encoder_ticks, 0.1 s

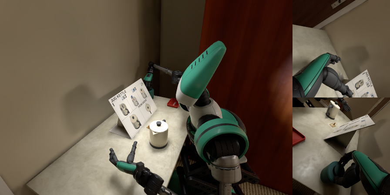R joints -20 94 44 38 124 -109 -106, 364 -674 112, 0 0 -100, 42 91 0, 40, tips 15 18 124, 24 73 125, 6 73 125, -10 40 66, -21 39 60. L joints 10 26 12 133 81 -50 70, 504 140 173, 16 -98 13, -96 -12 27, 96, tips 15 12 123, 21 -106 124, 4 -106 125, -13 -107 122, -28 -104 102. Torso joints 115. Base. Camera 387 657 705, 1 -89 -46, -100 0 -2
1816,3123,2543,2486,3455,808,843,40,15,18,124,24,73,125,6,73,125,-10,40,66,-21,39,60,2161,2345,2189,3562,2970,1480,2846,96,15,12,123,21,-106,124,4,-106,125,-13,-107,122,-28,-104,102,115,0,0,2048

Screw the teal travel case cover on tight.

1813,3123,2542,2486,3458,811,841,35,15,17,124,24,68,125,6,68,125,-10,40,66,-22,39,59,2161,2345,2189,3561,2970,1480,2846,96,15,12,123,21,-106,124,4,-106,125,-13,-107,122,-28,-104,102,115,0,0,2048
